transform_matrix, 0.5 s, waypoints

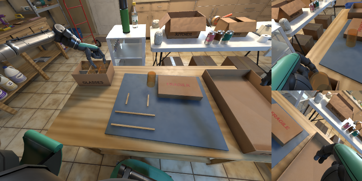R 502 -326 205, 0 0 -100, 93 37 0, 60, tips 15 9 124, 23 84 125, 7 85 125, -10 40 66, -21 39 60. L 548 418 150, -20 -36 -91, -89 47 1, 30, tips 15 -15 125, 15 -74 125, 6 -45 62, -10 -43 56, -22 -42 50. Base. Head 20 40. Camera 151 29 474, 60 26 -75, 34 -94 -6
right matrix: -0.373 0.928 -0.004 0.502 0.928 0.373 0.002 -0.326 0.003 -0.003 -1.000 0.205; gripper: 0.060; thumb: 0.015 0.009 0.124; index: 0.023 0.084 0.125; middle: 0.007 0.085 0.125; ring: -0.010 0.040 0.066; little: -0.021 0.039 0.060
left matrix: -0.420 -0.885 -0.200 0.548 -0.807 0.465 -0.365 0.418 0.416 0.009 -0.909 0.150; gripper: 0.030; thumb: 0.015 -0.015 0.125; index: 0.015 -0.074 0.125; middle: 0.006 -0.045 0.062; ring: -0.010 -0.043 0.056; little: -0.022 -0.042 0.050
base: 0.000 0.000 0.000
head: 0.348 0.698

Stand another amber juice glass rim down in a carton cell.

right matrix: -0.373 0.928 -0.004 0.501 0.928 0.373 0.002 -0.327 0.003 -0.003 -1.000 0.204; middle: 0.007 0.084 0.125; ring: -0.010 0.040 0.067
left matrix: -0.419 -0.886 -0.201 0.547 -0.811 0.464 -0.356 0.420 0.408 0.014 -0.913 0.100; gripper: 0.015; thumb: 0.016 -0.026 0.123; index: 0.017 -0.063 0.124; little: -0.021 -0.041 0.052
